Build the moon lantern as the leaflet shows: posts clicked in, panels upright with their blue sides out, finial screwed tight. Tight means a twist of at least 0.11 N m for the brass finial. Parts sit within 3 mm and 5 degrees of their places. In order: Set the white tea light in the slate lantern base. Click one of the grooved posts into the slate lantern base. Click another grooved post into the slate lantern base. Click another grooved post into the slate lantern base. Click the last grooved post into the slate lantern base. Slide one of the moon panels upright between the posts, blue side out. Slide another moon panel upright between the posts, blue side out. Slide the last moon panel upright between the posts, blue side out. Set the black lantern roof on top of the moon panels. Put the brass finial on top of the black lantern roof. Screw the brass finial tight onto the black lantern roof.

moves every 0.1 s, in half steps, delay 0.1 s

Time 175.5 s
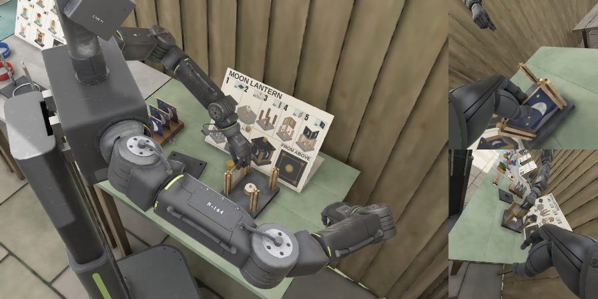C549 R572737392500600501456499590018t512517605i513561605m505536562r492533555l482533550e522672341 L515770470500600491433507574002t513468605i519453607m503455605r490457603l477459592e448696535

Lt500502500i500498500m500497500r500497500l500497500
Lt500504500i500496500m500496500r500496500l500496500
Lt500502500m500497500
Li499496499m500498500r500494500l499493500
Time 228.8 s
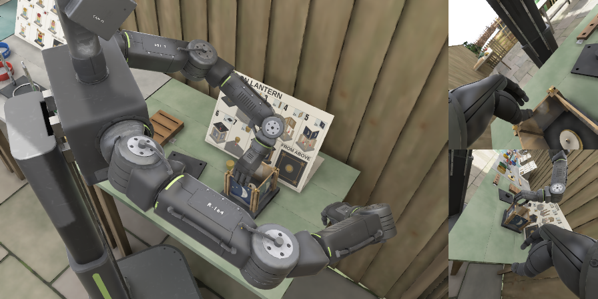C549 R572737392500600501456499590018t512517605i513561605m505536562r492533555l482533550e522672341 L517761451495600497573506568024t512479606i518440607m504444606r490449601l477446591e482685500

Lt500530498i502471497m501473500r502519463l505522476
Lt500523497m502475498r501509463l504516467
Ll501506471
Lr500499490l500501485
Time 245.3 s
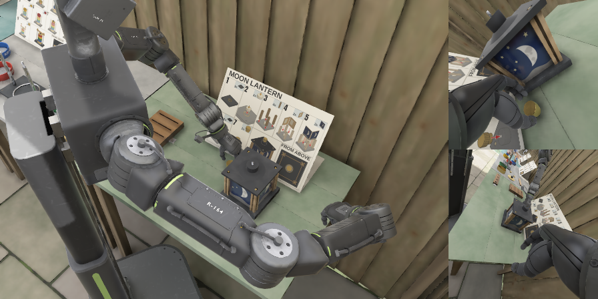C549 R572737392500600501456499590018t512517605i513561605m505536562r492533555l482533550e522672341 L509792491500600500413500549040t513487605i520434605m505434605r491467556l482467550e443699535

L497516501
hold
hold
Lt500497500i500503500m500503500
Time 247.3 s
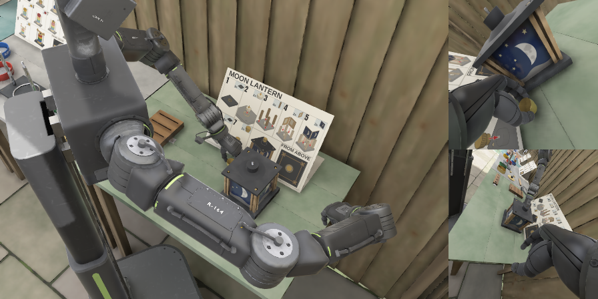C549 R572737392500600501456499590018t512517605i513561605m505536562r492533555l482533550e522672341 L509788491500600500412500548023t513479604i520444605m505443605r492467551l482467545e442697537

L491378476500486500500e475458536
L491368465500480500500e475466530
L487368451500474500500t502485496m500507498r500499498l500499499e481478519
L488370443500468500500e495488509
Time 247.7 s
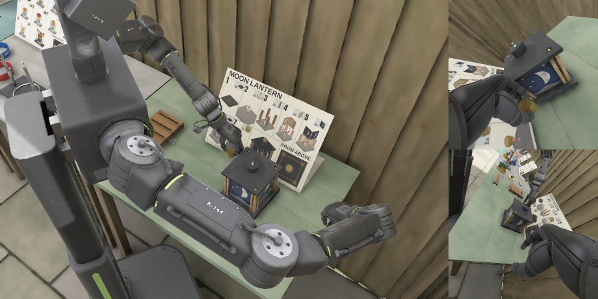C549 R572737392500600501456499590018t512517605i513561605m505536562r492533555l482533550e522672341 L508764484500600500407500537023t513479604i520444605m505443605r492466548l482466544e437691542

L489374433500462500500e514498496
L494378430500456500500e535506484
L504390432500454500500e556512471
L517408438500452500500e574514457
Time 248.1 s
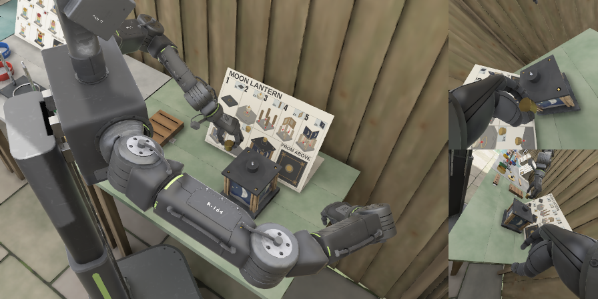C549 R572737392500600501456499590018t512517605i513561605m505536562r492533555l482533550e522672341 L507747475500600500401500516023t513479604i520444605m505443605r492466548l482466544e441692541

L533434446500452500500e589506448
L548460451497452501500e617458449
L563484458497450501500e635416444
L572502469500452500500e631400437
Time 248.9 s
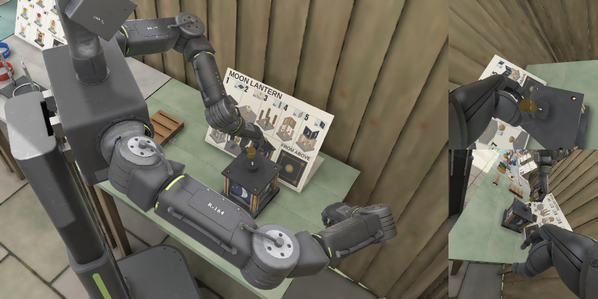C549 R573737392500600501456499590018t512517605i513561605m505536562r492533555l482533550e522672341 L525745462499600500406499465023t513479604i520444605m505443605r492466548l482466544e474677521

L503530499e517490480
L499514502
L497502501500500500500
hold
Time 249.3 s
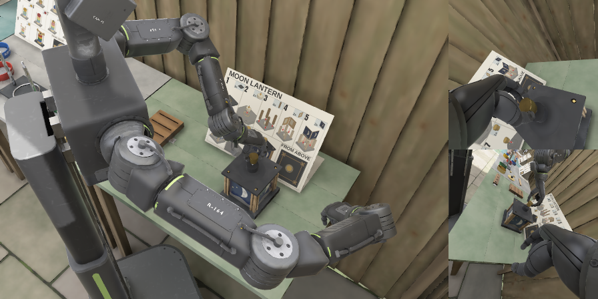C549 R572737392500600501456499590018t512517605i513561605m505536562r492533555l482533550e522672341 L526749462500600500407500464023t513479604i520444605m505443605r492466548l482466544e476676519

hold
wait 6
L495502503
L495506503e506492494
L495508503e510486491
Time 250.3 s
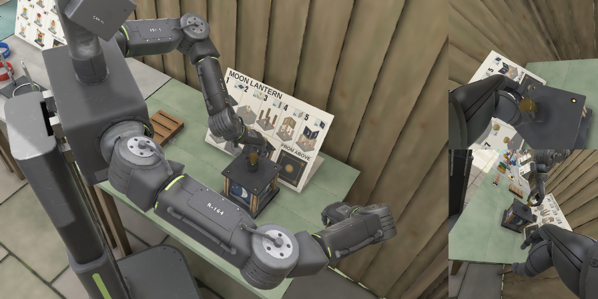C549 R572737392500600501456499590018t512517605i513561605m505536562r492533555l482533550e522672341 L526749462500600500407500464023t513479604i520444605m505443605r492466548l482466544e477676519

L497508501e513482487
L497508501e507492492
L497508501
L497508501
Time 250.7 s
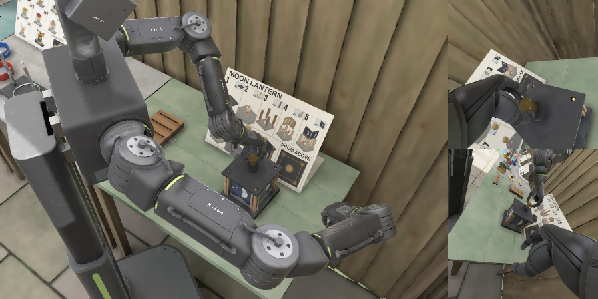C549 R572737392500600501456499590018t512517605i513561605m505536562r492533555l482533550e522672341 L526751462500600500407500464023t513479604i520444605m505443605r492466548l482466544e478674518

L497506501502500501500
L496504501
hold
hold
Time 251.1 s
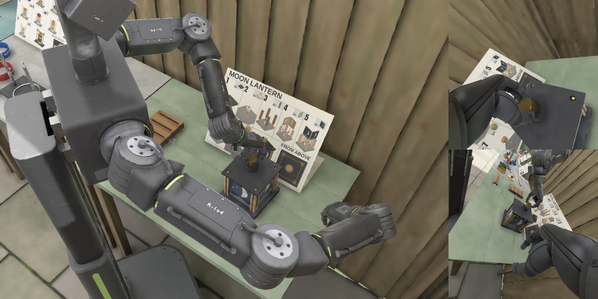C549 R572737392500600501456499590018t512517605i513561605m505536562r492533555l482533550e522672341 L526752462499600501407500464023t513479604i520444605m505443605r492466548l482466544e478675517

hold
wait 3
L497502503498500499500
L497502503496506499500t502487497r500499499l500499499
L497502503498544499500
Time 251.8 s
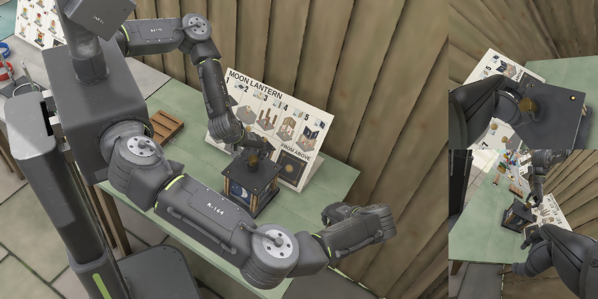C549 R572737392500600501456499590018t512517605i513561605m505536562r492533555l482533550e522672341 L526752462500600500406500465023t513479604i520444605m505443605r492466548l482466543e478675518

L497502501498586499500m500506498e483460538
L497502501500618500500t501487497r500499500
L495502503500632500500i499506499e490428530
L496502501500636500500
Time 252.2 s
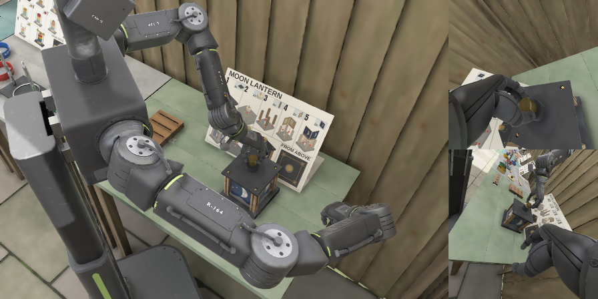C549 R572737392500600501456499590018t512517605i513561605m505536562r492533555l482533550e522672341 L526752462500600501405499532023t514479605i520443605m505443605r492465547l482465543e475666524

L496502501498632499500
L497502501498618499500
L497500501498600499500e543438428
L497500503500588500500e532472443
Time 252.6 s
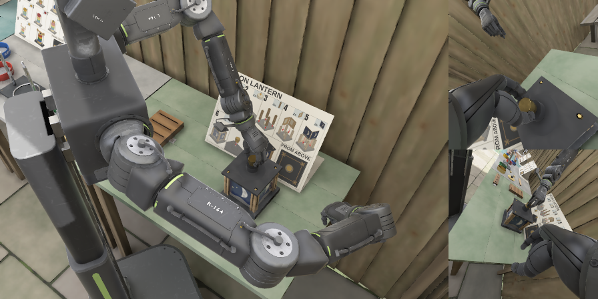C549 R572737392500600501456499590018t512517605i513561605m505536562r492533555l482533550e522672341 L526752462501600499441501580023t514480605i520444605m505444605r492464547l482465543e481652517

L495500503501596503500e522506461
L494500504501612503500e518538470
Re504500506 L494502504501626503500e515568474
L494502504504634501500t499487497m500504499e515592467
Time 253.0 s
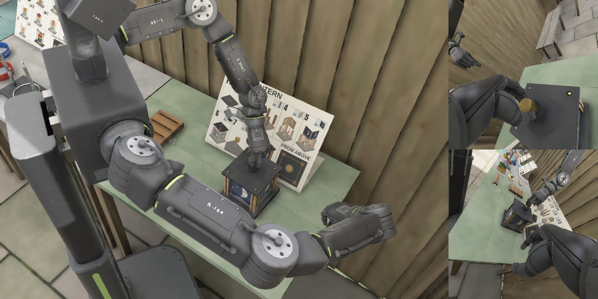C549 R572737392500600501456499590018t512517605i513561605m505536562r492533555l482533550e522672341 L526752462500600498499502600023t514480605i520444605m505444605r492464547l482465543e484655511

L496502507504634499500e515602455
L496502507504632499500t499488497e519596432
L496502507504602501500t500495499i499502499m500502499e514574435
L496502505501560503500t501501500i500501500m500501500e507548454
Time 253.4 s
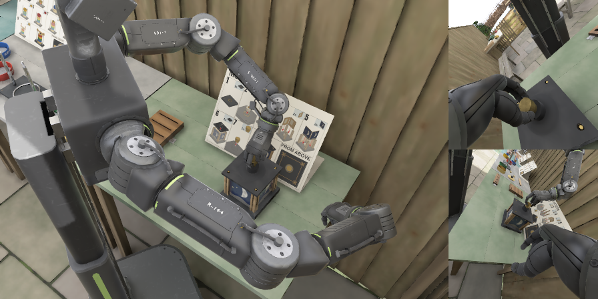C549 R572737392500600501456499590018t512517605i513561605m505536562r492533555l482533550e522672341 L526752462500600500568500573024t513480605i520443606m505443605r492464547l482465543e486670503

L496502505502492501500t501502500i500499500m500499500e492524510
L496502505500430500500t501502500i500499500
L496502507501386498500t500502500i500498500m500498500
L496498505498366499500t500504500i500496500m500497500
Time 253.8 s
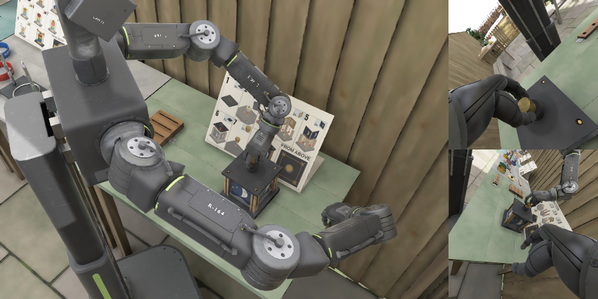C549 R572737392500600501456499590018t512517605i513561605m505536562r492533555l482533550e522672341 L526753462500600501549499587028t514482605i520442606m505440605r492464547l482465543e483671510

L497496501498360499500t499503500i500494500m500496500r500500503l500501503
L499496497498360499500i500496500m500497499r500501503
L497494497496380499500m500498499r500501506l501502505
L496494499496406499500t499500500m500499500r500501504l500500503
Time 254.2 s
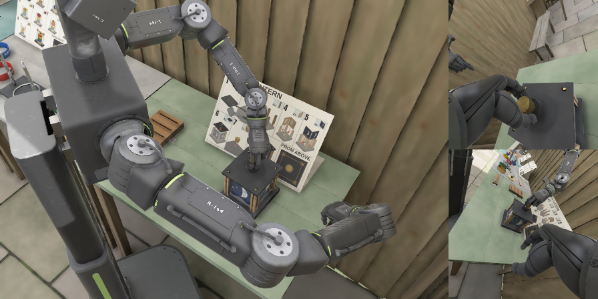C549 R572737392500600501456499590018t512517605i513561605m505536562r492533555l482533550e522672341 L526753462499600501472499596036t514485605i520437606m505436605r492465551l482466546e478661521

L496496501496430499500m500500501r500501504
L497496501498442499500r500500502l500500501
L497496501499448497500m500501500r500500502l501501502e519456462
L498496499499436497500l501501502e515472469
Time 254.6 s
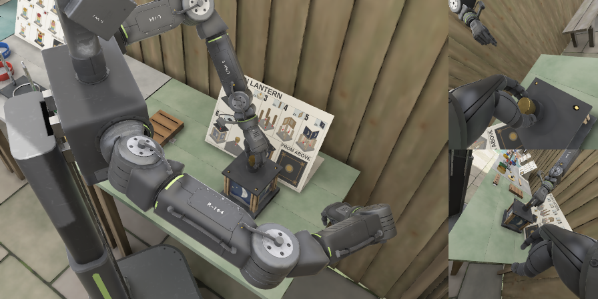C549 R572737392500600501456499590018t512517605i513561605m505536562r492533555l482533550e522672341 L526752462500600498434501575036t513485605i520437606m505436605r492466555l482467549e481650515

L497500501501408498500e507492485
L496502505502380501500e501526503
L494502506501366503500e496568518
L492502506501362503500e489608521
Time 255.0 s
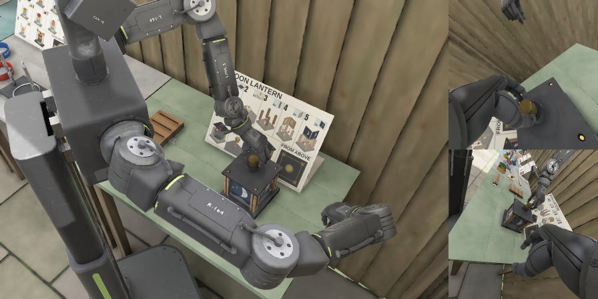C549 R572737392500600501456499590018t512517605i513561605m505536562r492533555l482533550e522672341 L527752462501600498404502527036t513485605i520437606m505437605r492466556l482467550e482653515

L492502506501360503500e489628507
L494500504501360503500t500495500i500506500m500505500e503614473
L493500502499360502500e533548422
L496500499500380500500t500495500i500506500m500505500e550484397
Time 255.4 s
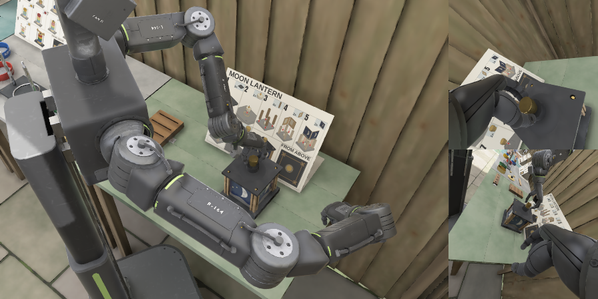C549 R572737392500600500456499590018t512517605i513561605m505536562r492533555l482533550e522672341 L525753463499600499420499440028t513481605i520441606m505441605r492466556l482467550e482670512

L499498497501424498500t500495500i500504500m500505500
L501496498501486496500i499502500m500505500
L499496502501554498500t501498499i499504499m500501499
L497498503500604500500t502493498i499505498m500502498r500500499e474482565
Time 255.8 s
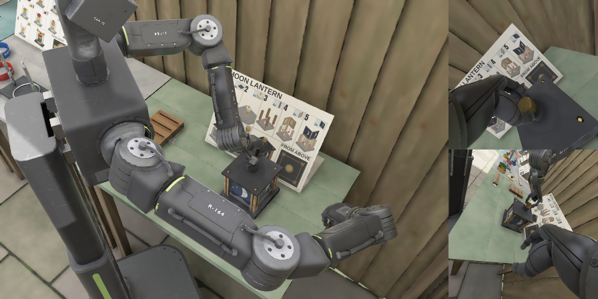C549 R573737392500600501456499590018t512517605i513561605m505536562r492533555l482533550e522672341 L526753462500600500427500431025t512480605i520442606m505443606r492466556l482467550e486665504

L497496503500628500500t501488497i499507498m500504498r500500497l500500498
L497496501499638497500t500486497e465466573
L498496499499640497500i499507499m500504499
L496496499498642499500t499488497r500500498l501500498
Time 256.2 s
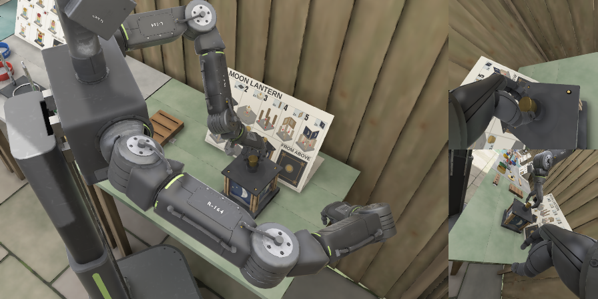C549 R572737392500600501456499590018t512517605i513561605m505536562r492533555l482533550e522672341 L526753463500600500400500502024t513479604i520442606m505443605r492466553l482467548e481659516

L496496499500640500500i499508498r500500498
L496496501498640499500r500500498l501500498
L497496503498640499500
L495496503498642499500m500505498r500500498l500500498e522490461
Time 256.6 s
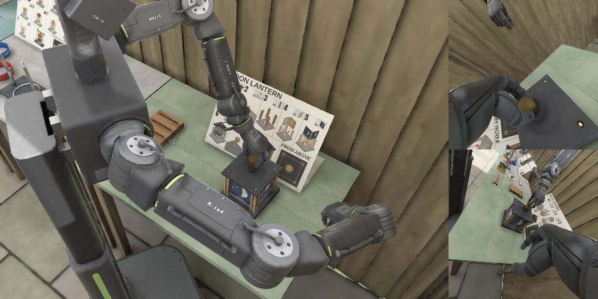C549 R572737392500600501456499590018t512517605i513561605m505536562r492533555l482533550e522672341 L526753462500600500433500575024t512479604i520443606m505443605r492466551l483467546e481652517

L495496503500642500500e519526468
Re503504505 L495496503501640503500e515562474
L496498507504640501500i500506499m500504499r499499498l500499499e515584469
L495500509504638501500e515600456
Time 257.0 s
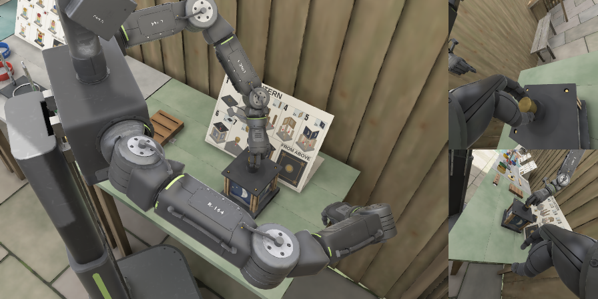C549 R573737392500600501456499590018t512517605i513561605m505536562r492533555l482533550e522672341 L526752461500600499511501599024t512480604i520443606m505444605r492466549l482467544e483659512

L497500509504638501500e519598431
L496500507504616501500t501493499i499504499m500502499e519580426
L496498505501576503500t500499500i499501500m500501500r500500501l500501500e514552439
Lt500501500i500499500m500499500
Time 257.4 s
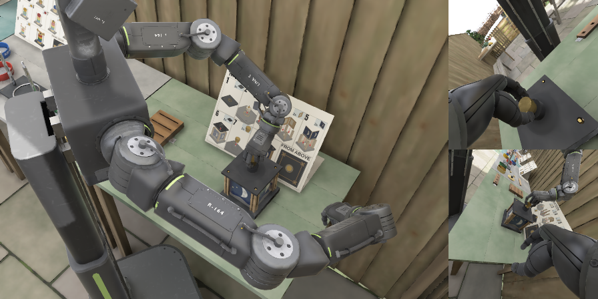C549 R573737392500600501456499590018t512517605i513561605m505536562r492533555l482533550e522672341 L526753462500600500574500567025t512481605i520442606m505443605r491466548l482466544e486672502

L497498503502512501500t500502500i500498500m500498500
Lt500502500i500498500m500498500
L495498503t500503500i500497500m500498500
Lt500503500i500496500m500496500
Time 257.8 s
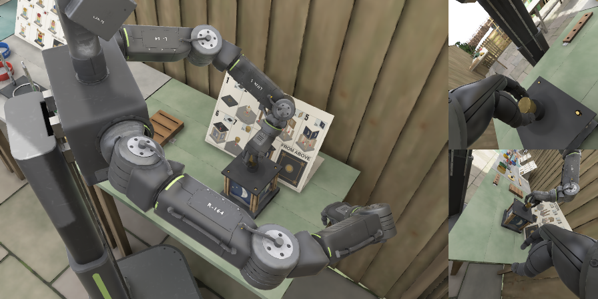C549 R572737392500600501456499590018t512517605i513561605m505536562r492533555l482533550e522672341 L526753463500600500576500565030t512483605i520440606m505440605r492466549l482467544e486673500

hold
Lr500500502l501500501
L496500501500494500500r500500503l500499503
L496500501500458500500r500500503l500500503
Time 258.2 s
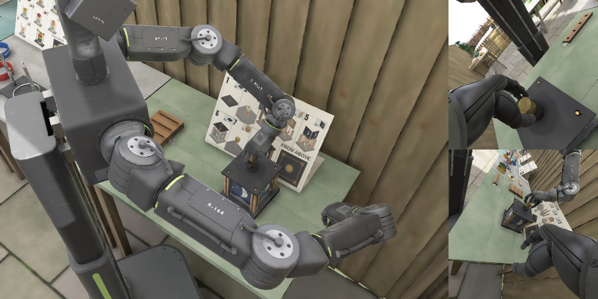C549 R572737392500600501456499590018t512517605i513561605m505536562r492533555l482533550e522672341 L526753462500600501575500566035t512485605i520437606m505437605r492466550l482467545e486673501

L497500501501414498500m501500500r500500503
L497498503499380497500l500500501e453486607
L497496503499364497500r500500502l500500501
L496494501496360499500r500500502l500500501
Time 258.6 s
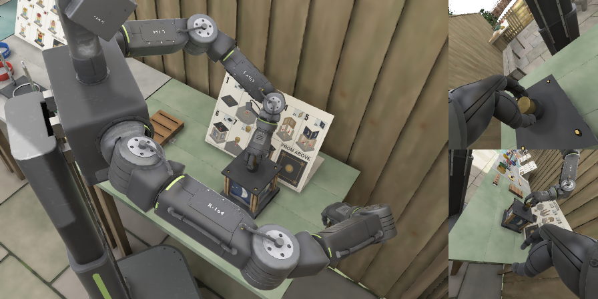C549 R572737392500600501456499590018t512517605i513561605m505536562r492533555l482533550e522672341 L526753463500600502526498597035t512485605i520437606m506437605r492466553l482467547e480670515

L496494499496362499500l500500501
L496494499496388499500l501500501
L496494499496422499500l501500501
L496496499496446499500l500500501
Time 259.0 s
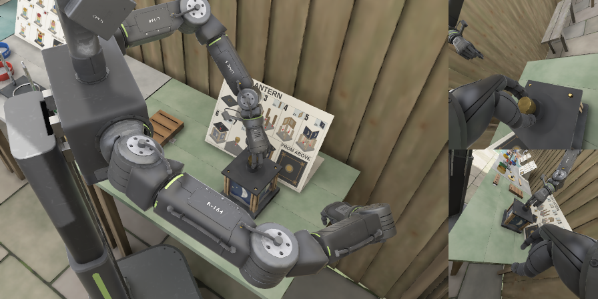C549 R572737392500600501456499590018t512517605i513561605m505536562r492533555l482533550e522672341 L526753462499600501459499591035t512485605i520437606m506437605r492466555l482467549e478658520

L497498501498458499500l500500501
L497498501498460499500l500500501
L497496501499462497500e518468466
L496498501501458498500e513480475
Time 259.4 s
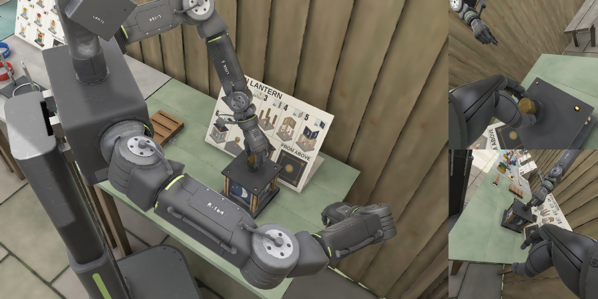C549 R572737392500600501456499590018t512517605i513561605m505536562r492533555l482533550e522672341 L526752462500600499437501578035t512485605i520437606m506437605r492466555l482467550e481650515

L498498499500434500500e508490484
L499500502500402500500e504510495
L497500503500376500500e496546513
Re503500505 L494502504501364503500e489590526
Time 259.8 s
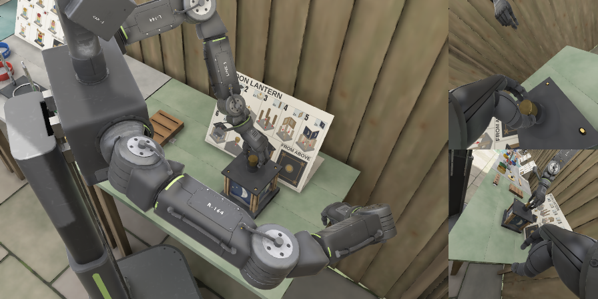C549 R572737392500600501456499590018t512517605i513561605m505536562r492533555l482533550e522672341 L527752462501600498404502529036t512486605i520437606m506437605r492466555l482467550e482651514

L492502504501362503500t501499500e484628522
L492500506501360503500t501497500i500504499m500502500
L492502506501358503500t500494500i500508499m500505500e518584447
L493500502499362502500e546510402
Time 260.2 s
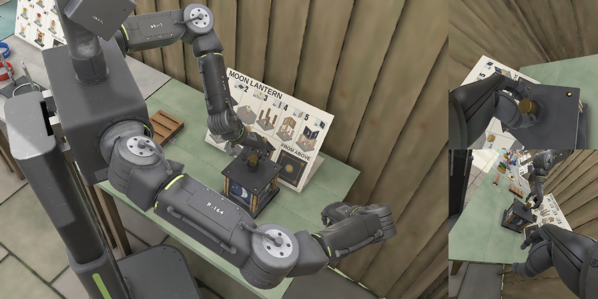C549 R572737392500600501456499590018t512517605i513561605m505536562r492533555l482533550e522672341 L526753463499600499414499449028t512482605i521442605m506440605r492466555l482467550e481669514

L497498497501398498500t500495500i499505500m500505500e548472402
L499496497t501500500i499500500m500505500
L500496500501514496500t501497499i499502499m500502499
L497496501500576500500t501492498i499504499m499503498r500500499l500500499e487476540
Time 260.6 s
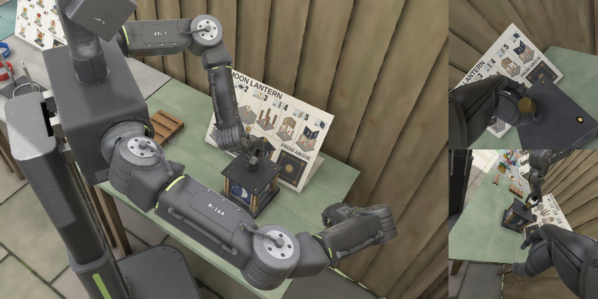C549 R573738392500600501456499590018t512517605i513561605m505536562r492533555l482533550e522672341 L526753462500600500432500426026t512481605i520442605m506443606r492466555l482467550e487665503

L497498503500616500500t501490498r500500498l501500498e467486578
L497496503500634500500t500489498i500505499m500503499
L497496501499640497500i500506499m500504499r500500498l501500498
L498496499499640497500t499488497i499507498r500500498l500500498e471454554
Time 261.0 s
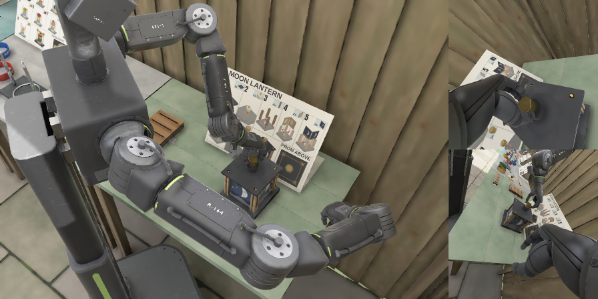C549 R572737392500600501456499590018t512517605i513561605m505536562r492533555l482533550e522672341 L526753463499600500400499500024t513479605i520443605m505443605r492466553l483467547e481661516

L496498499498640499500m500505498r500500498
L496496501498640499500r500500498l500500498
L497496503498642499500r500500498
L497496503498642499500
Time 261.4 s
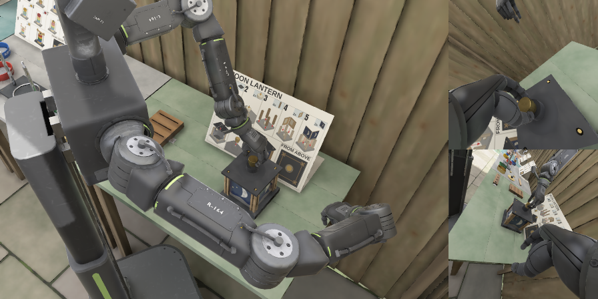C549 R572737392500600501456499590018t512517605i513561605m505536562r492533555l482533550e522672341 L526753462500600500425500566024t512479604i520443605m505443605r492466550l482467545e480653518

L497496501498642499500i500506499r500500498l500499498e522498459
L496496501500640500500e518538470
Re503500505 L494498504502640501500e514574477
L493500508504640501500i499504499m500503499r500499499l500499499e513594468
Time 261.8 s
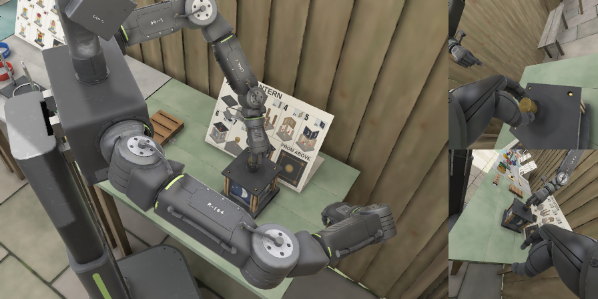C549 R572737392500600501456499590018t512517605i513561605m505536562r492533555l482533550e522672341 L526752461501600498498502600024t512480604i520444605m505443605r492466549l482466544e483656512

L495500509504638501500e515604450
L497500508504634501500t500489498i499504499e519596424
L497500508504600501500t500496499i500502499m500502499e515572431
L496498505t500501500i500501500m500501500r500501501l500501500e508542456
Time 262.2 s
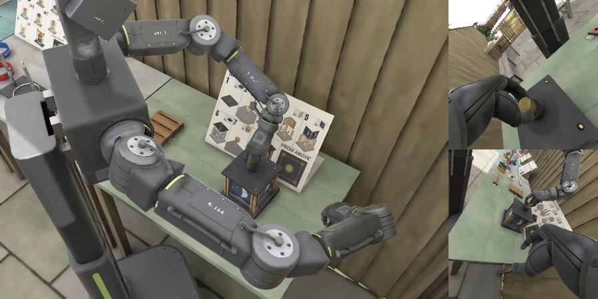C549 R572737392500600501456499590018t512517605i513561605m505536562r492533555l482533550e522672341 L526753462500600499568500573024t512480604i520443605m505443605r492465548l482465543e486671503

L494498504504486501500t500502500i500499500m500499500e491518514
L494500504502426501500t500502500i500499500m500498500
L496498505500384500500t500502500i500498500m500498500
L496498505498366499500t500504500i500496500m500496500
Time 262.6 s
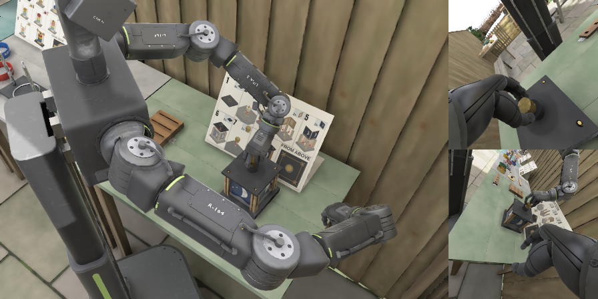C549 R572737392500600501456499590018t512517605i513561605m505536562r492533555l482533550e522672341 L526753462500600501547499588029t512482604i520441605m505440605r492466549l481466543e482672511

L497496501498360499500t500503500i500497500
L496496499498360499500
L497494497496386499500
L496494499496418499500i500499500r500500502l501500503
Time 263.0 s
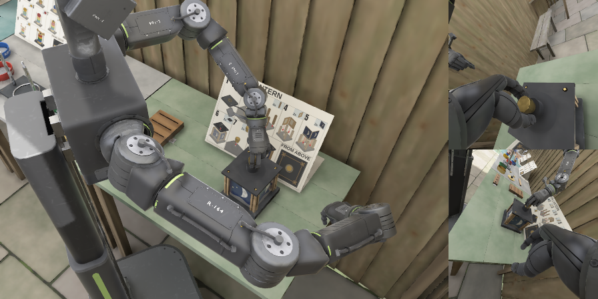C549 R572737392500600501456499590018t512517605i513561605m505536562r492533555l482533550e522672341 L526753462499600501470499595035t512485604i520438605m505437605r492466549l482466543e477661521

L496496501496444499500r500500503
L496498501498458499500r500501503l501501505
L496498501498462499500r500501503
L497496501498462499500t501499500r500500502l500501503e518464466
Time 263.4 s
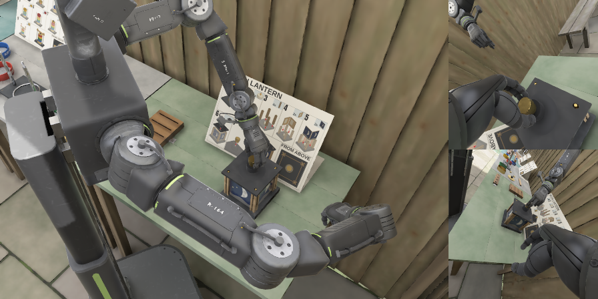C549 R572737392500600501456499590018t512517605i513561605m505536562r492533555l482533550e522672341 L526753462499600499443500582035t512485604i520437605m505437605r492467552l482467548e480652517

L497498501500462500500r500500502e513476473
L500498500501444498500l500500501e508486482
L499500502503412499500r500500501l500500501e505504491
L497500503502382501500r500499501e501534504
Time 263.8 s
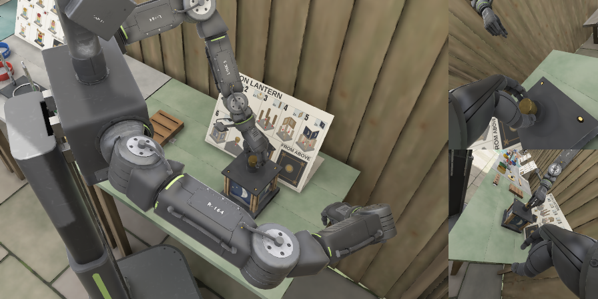C549 R572737392500600501456499590018t512517605i513561605m505536562r492533555l482533550e522672341 L527752462501600498420502559035t513485604i520437605m505437605r492467554l482467549e482649514

L494502504501366503500e490578524
L492502504501362503500e482622528
L492502506501360503500e488632504
L491502508499358502500t500495500i500505500m500504500e508602463
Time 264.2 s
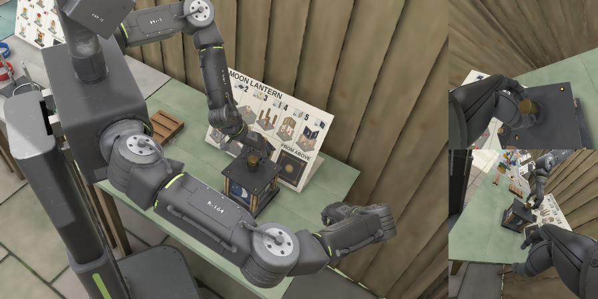C549 R572737392500600501456499590018t512517605i513561605m505536562r492533555l482533550e522672341 L526753462500600499401500484035t513485604i520437605m505437605r492466555l482467550e480665517

L493500502499358502500e543524409
L496498499501384498500t500495500i499505500m500504500e552474395
L499496497503430497500t500496500i499503500m500504500
L501494498501494496500t500501500i499501500m500504500e513470475
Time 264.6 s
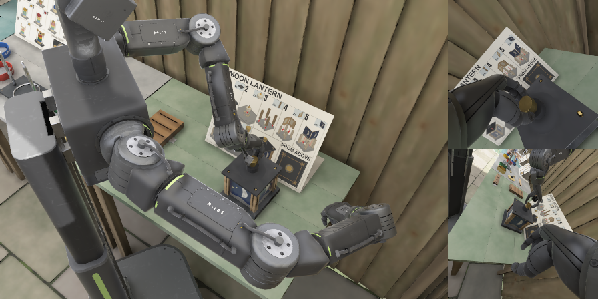C549 R573737392500600501456499590018t512517605i513561605m505536562r492533555l482533550e522672341 L525753462500600500434499425026t512480605i520441606m505442605r492466555l482467550e486666503

L499496502501560498500t500499500i500502500m500501500e494470523
L497498503500606500500t501493498i500504499m500501499l500500499e469490574
L497498503500630500500t501487497i500506498m500503498r500500497l500500498
L497496501498638499500t501486496i499507498m500504498l501500498
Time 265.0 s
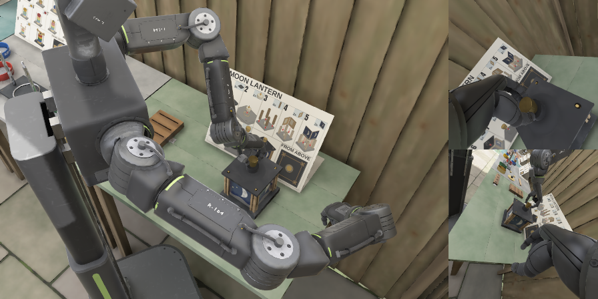C549 R572737392500600501456499590018t512517605i513561605m505536562r492533555l482533550e522672341 L526753463499600500407499463025t513480604i520442606m505443605r492466555l482467549e483664512

L498498499499640497500t500488497l501500498e470454557
L496496499499640497500m500504499r500500498l501499498
L496496499498642499500r500500498
L496496501498642499500r499500498l500500498
